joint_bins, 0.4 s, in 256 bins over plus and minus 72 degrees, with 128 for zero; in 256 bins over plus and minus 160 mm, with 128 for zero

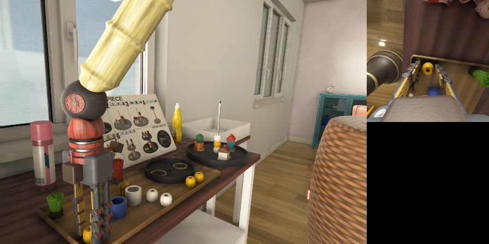R joints -32 46 33 67 0 34 -65, 586 351 34, 0 0 -100, 99 13 0, 43. Torso joints 328. Base. Camera 198 611 361, 53 -83 -19, -84 -54 4

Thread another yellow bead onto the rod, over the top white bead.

128 128 128 128 128 128 128 56 128 128 128 128
